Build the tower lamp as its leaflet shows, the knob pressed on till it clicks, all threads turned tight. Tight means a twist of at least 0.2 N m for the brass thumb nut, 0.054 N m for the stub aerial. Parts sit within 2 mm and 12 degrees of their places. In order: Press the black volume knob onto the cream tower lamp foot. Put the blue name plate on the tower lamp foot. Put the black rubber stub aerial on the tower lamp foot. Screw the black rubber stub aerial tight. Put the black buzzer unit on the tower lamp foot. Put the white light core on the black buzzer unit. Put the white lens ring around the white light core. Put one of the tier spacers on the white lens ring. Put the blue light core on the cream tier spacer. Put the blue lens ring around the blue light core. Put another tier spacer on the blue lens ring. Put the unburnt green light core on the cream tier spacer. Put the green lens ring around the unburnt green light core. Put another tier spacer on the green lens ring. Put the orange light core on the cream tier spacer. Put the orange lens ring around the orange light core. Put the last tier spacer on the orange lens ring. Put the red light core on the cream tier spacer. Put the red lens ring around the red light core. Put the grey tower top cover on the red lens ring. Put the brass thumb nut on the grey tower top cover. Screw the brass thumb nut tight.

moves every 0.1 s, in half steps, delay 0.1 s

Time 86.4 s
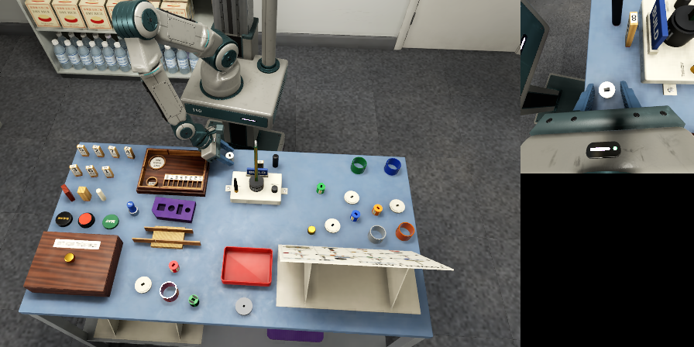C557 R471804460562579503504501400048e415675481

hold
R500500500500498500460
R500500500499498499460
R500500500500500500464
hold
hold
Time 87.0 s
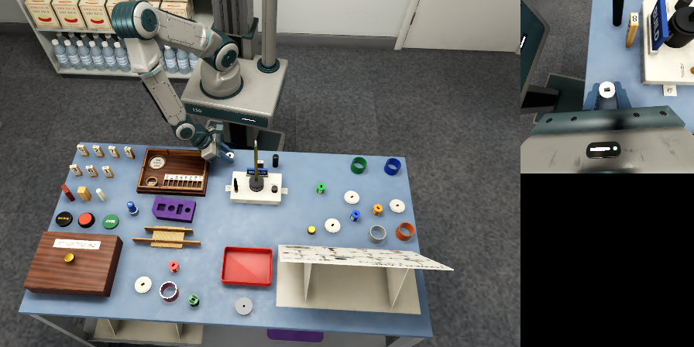C557 R471804460562579503504500400027e415675481

hold
Re489504506
Re472510513
Re463516518
Re460518518
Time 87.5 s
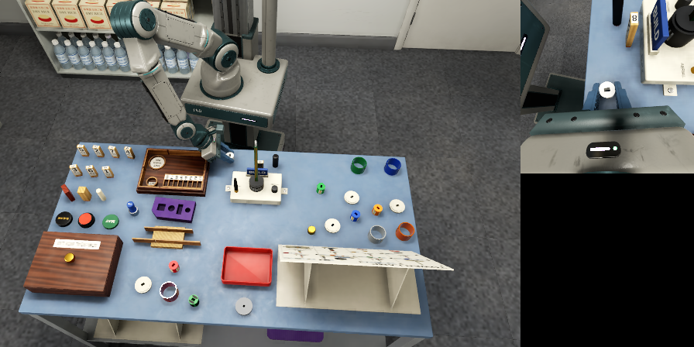C557 R471804460561579503504501400027e411677483

Re461518516
R500496500
R500484500e491494519
R501466499499502501500e509474529
R500446494497506500500e524452545
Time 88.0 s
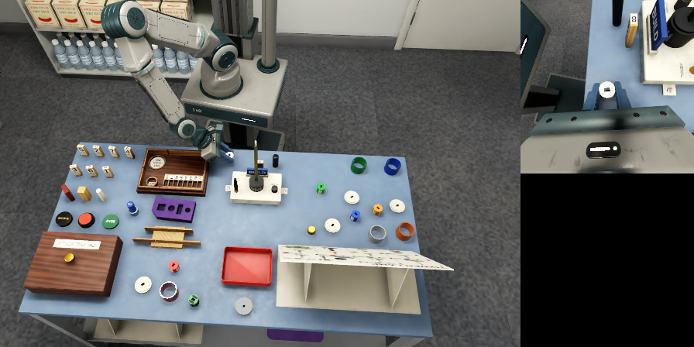C557 R471802460561579503504501400027e407677488

R501432490499514499500
R499430480501526499500
R499430475501534499500
R498432472501536499500
R500432470500538500500
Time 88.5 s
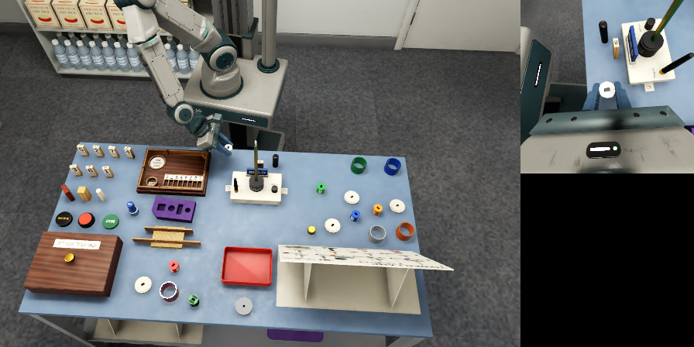C557 R471785455561579491484500401027e417662504

R498432469499538499500
R498432469499538499500
R497432470499538499500
R497432470500538500500
R497434470500538500500
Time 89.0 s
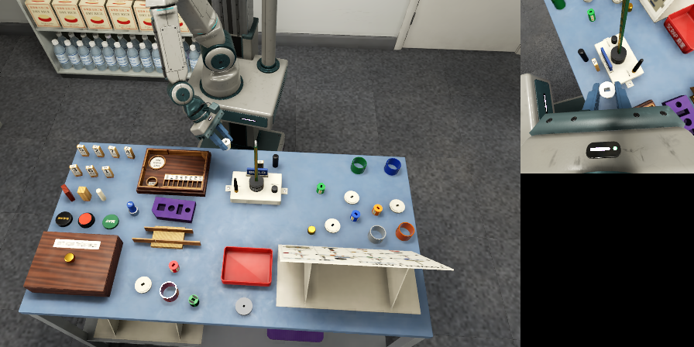C557 R470767448554579471453500412027e443650520

R497436470500538500500e708488522
R498436469499538499500e702510517
R498432469499538499500e674526521
R495430469499538499500e642534525
R500432470499538499500e616538529
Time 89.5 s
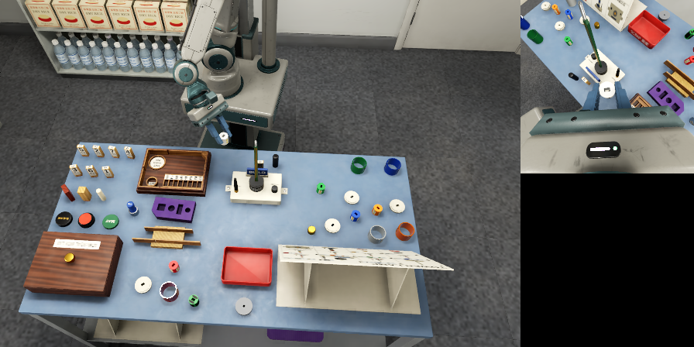C557 R470750441541579455426500433027e490652525

R505438470499538499500e601542528
R511444472500538500500e594544527
R517450475500538500500e588548528
R526458477499538501500e584552526
R531466480497538500500e582560525
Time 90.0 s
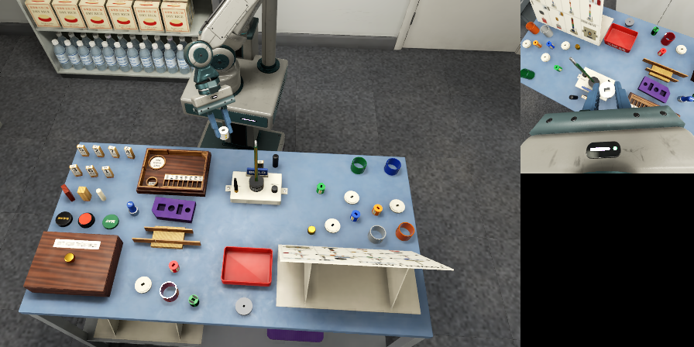C557 R472736434524579444408500461027e515664532

R540472479499536499500e579564522
R546480482500536500500
R550486483500538500500e580582515
R553492486500536500500e581592508
R552498487500532500500e568588507
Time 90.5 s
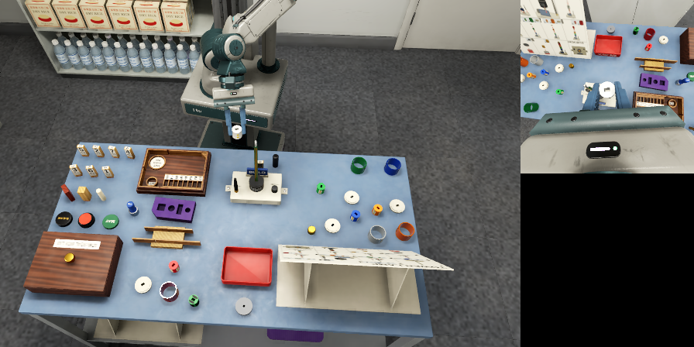C557 R484730429504579439400500494027e536684536

R545500489500526500500e550572504
R535500494499520499500e538562499
R522502496499512499500e527544497
R513502498500506500500
R504500498
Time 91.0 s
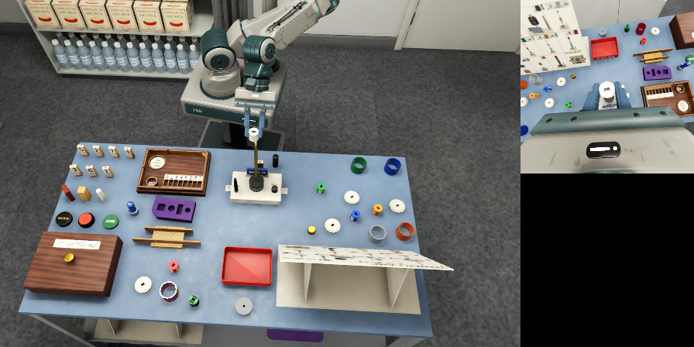C557 R493730427492579439401500512027e545698536

hold
R500500500
hold
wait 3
R500508500
R500516500
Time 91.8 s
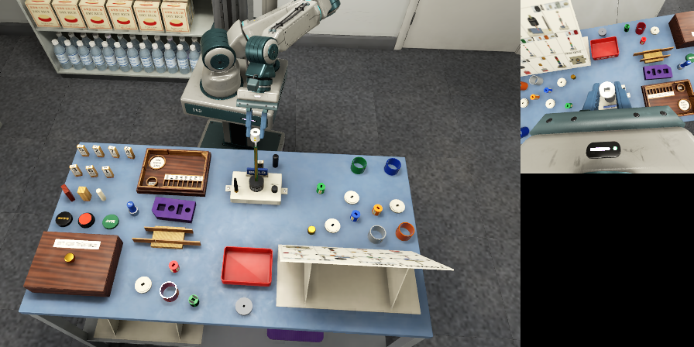C557 R494730427492579439401500513027e545698536

R501520501
R500520500
R500526500
R500534500e507514498
R500538500e508516500
